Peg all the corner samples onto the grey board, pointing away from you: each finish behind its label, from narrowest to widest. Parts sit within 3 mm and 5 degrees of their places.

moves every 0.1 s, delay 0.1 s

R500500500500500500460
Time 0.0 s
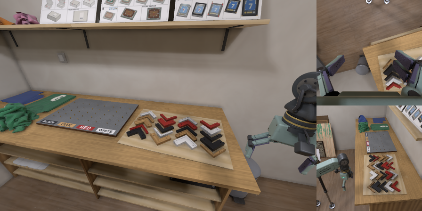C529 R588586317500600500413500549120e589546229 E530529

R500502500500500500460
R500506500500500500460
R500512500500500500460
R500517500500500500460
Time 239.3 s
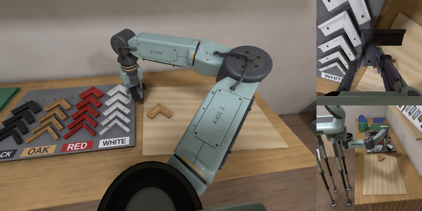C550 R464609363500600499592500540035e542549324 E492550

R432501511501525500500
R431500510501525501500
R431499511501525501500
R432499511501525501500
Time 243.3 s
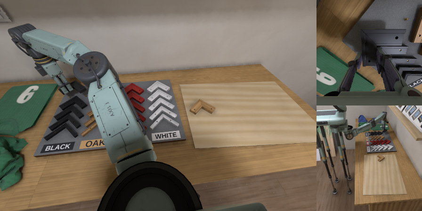C550 R379609375500600500579500438035e456556328 E492550

hold
hold
hold
R500501500
R500503501
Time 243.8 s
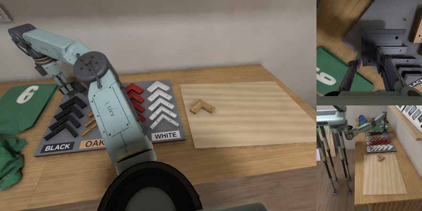C550 R379610375500600500579500438035e456556328 E492550

R501507501
R501510501
R501512501
R500512501
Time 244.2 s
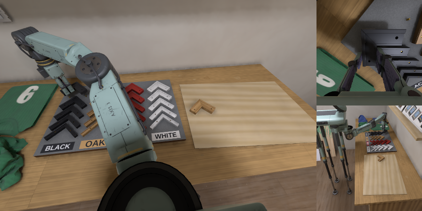C550 R379613376500600500579500438035e457558329 E492550

R500510500
R500507500
R500504500
hold
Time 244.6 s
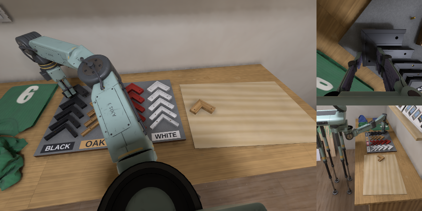C550 R379617376500600500579500438035e457559330 E492550

R500501500
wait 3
R500500500
R500502500
R500504500
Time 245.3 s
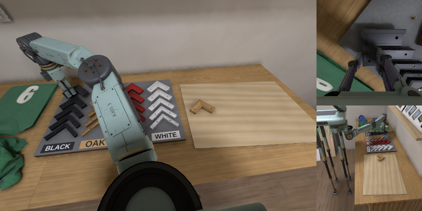C550 R379617376500600500579500438035e457559330 E492550

R500505500
R500505500
R500506500
R500506500
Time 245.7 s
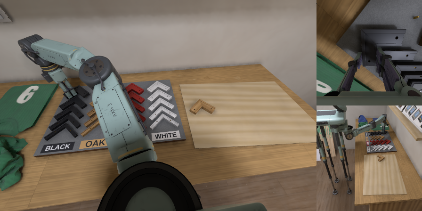C550 R379619376500600500579500438035e457560330 E492550

R500506501500500500500
R500504501
R500503500
R500503500
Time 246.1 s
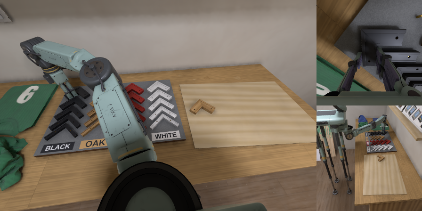C550 R379621376500600500578500438035e457561330 E492550

hold
hold
R500501500500500500510
R500501500500500500504
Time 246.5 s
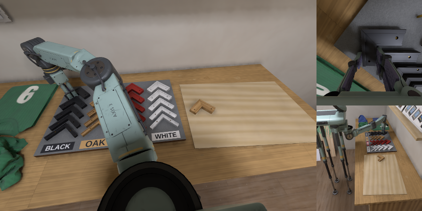C550 R379621376500600500579500438036e458561330 E492550

hold
hold
R499498500
R499495500
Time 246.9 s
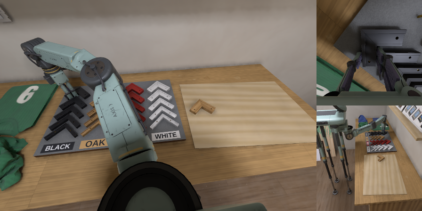C550 R379622376500600500578500438040e458561330 E492550

R500490500
R500485500
R502482500500500500503
R504482499500500500503
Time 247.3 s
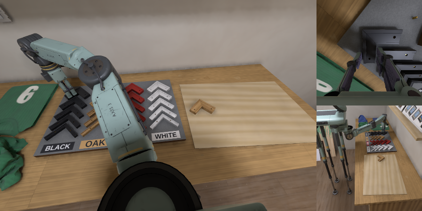C550 R379616376500600500579500438041e457559330 E492550

R513484499
R524488497
R539493496500501500500
R551497494
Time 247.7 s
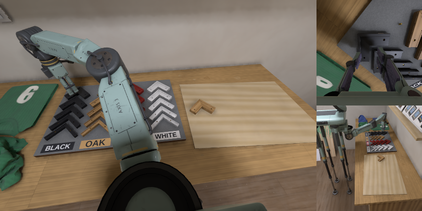C550 R388611375500600501578501438043e469553333 E492550

R562499493
R566499492
R568500491499501499500e570495502
R567501491e568502498
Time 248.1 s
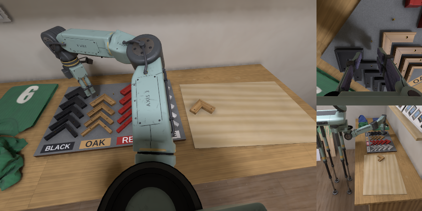C550 R415611371500600501578501437043e499548336 E492550

R567501492e566501493
R567500492499501500500
R569499492
R569500491
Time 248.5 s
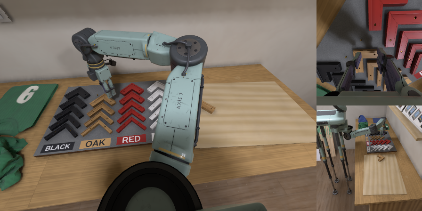C550 R443611368499600501577501436043e526547331 E492550

R569500491499501499500
R568500492
R567500493
R568500492499501500500e548505464
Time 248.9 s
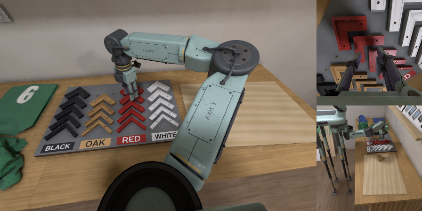C550 R472611364500600501576501435043e549546317 E492550

R568500492e545507461
R567500492e540506459
R569501491499501499500e537506457
R567500491
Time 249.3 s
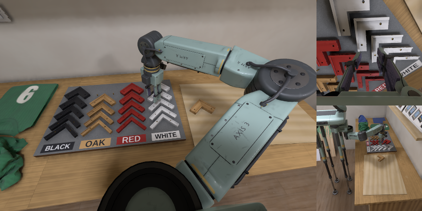C550 R500611361499600500576501434043e567548300 E492550

R568500492
R567500492500501499500
R567502492
R563504492
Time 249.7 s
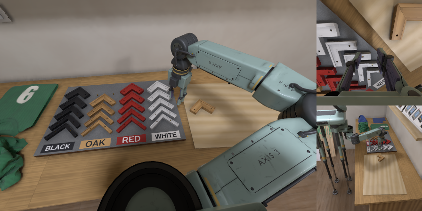C550 R528611357500600500575500434043e578551281 E492550

R555507493
R544511495500501500500
R529512497
R516513499
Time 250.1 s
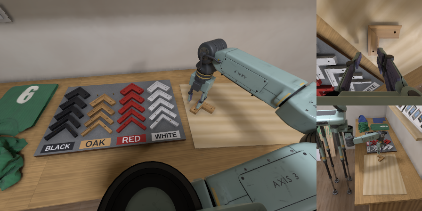C550 R547615355499600500574501433043e582555271 E492550

R507512499
R502509500
R500506500
hold
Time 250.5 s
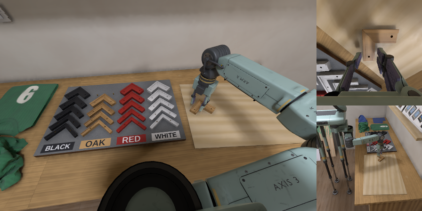C550 R549619355500600500574500433043e583557271 E492550

hold
R500500500
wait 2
R499503500
R499505500
R499509500
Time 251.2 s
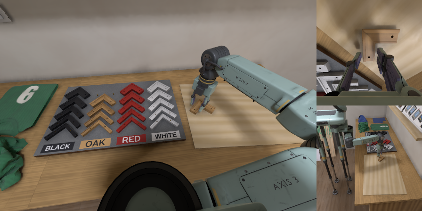C550 R548620354500600500574500433043e583557271 E492550

R500511500
R500511500
R500509501
R500506501
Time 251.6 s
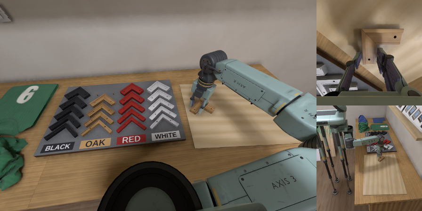C550 R548624354500600500574500433043e583559271 E492550

R500502500500500500485
hold
R500500500
hold
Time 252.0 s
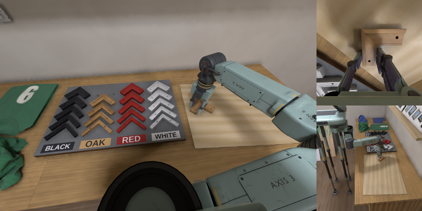C550 R548625355500600500574500433036e583560271 E492550

hold
hold
R500499500
R500495500
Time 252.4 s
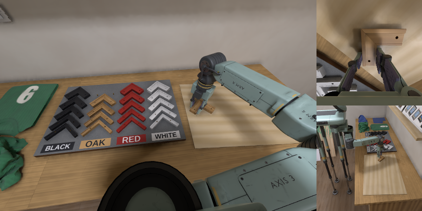C550 R548625355500600500574500433035e583560271 E492550

R500490500
R500483500
R500478500e498492500
R497475500e497491502
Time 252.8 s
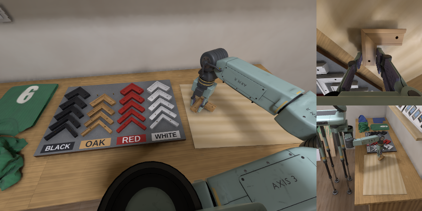C550 R548618355500600500574500433035e583557271 E492550

R493476501e496490505
R483480503
R472486506
R457493509
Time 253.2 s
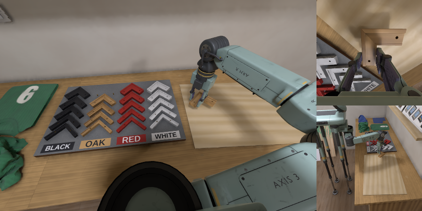C550 R542610356500600500574500433035e581553274 E492550

R447498511500499500500
R440500511
R438500511500499500500
R437500512500499500500
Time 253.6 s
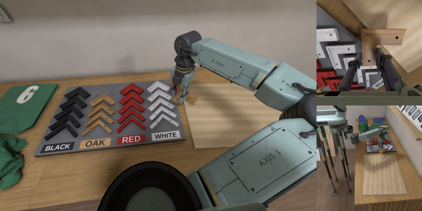C550 R518610360500600500575500434035e574549289 E492550

R436500513
R436500513500499501500
R437500512e466499542
R437500512500499500500e463500541
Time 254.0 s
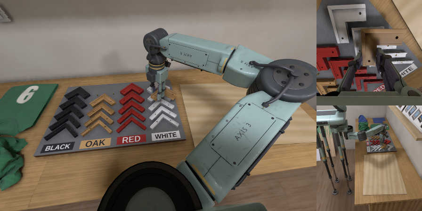C550 R491610366500600499576499435035e560547308 E492550

R438499512501499500500
R436499512
R438500512501499501500
R436500512
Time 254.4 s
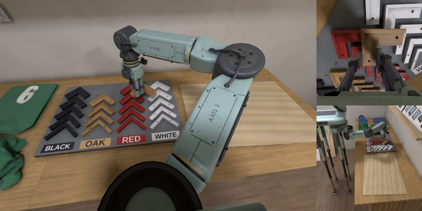C550 R465610371500600500577499436035e541547323 E492550

R438500512500499500500
R437500512
R438500513501499500500
R440502512501499501500
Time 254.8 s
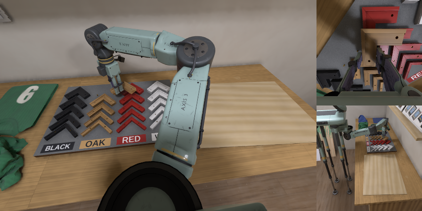C550 R439610376501600499577499437035e518548334 E492550

R444505511501499501500
R453508510501499501500
R466510508
R481511505
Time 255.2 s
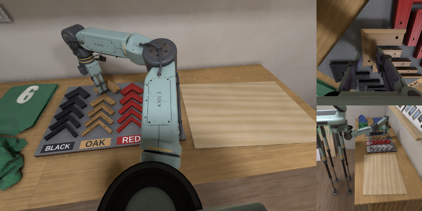C550 R419612379500600499578499438035e499552337 E492550

R492511503
R497509502
R500507501
R501505500
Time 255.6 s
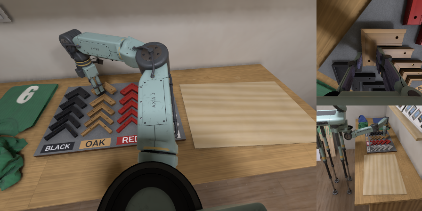C550 R416616380500600500578500438035e497554338 E492550

hold
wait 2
R500501500
R500503500500499500500
R500505499
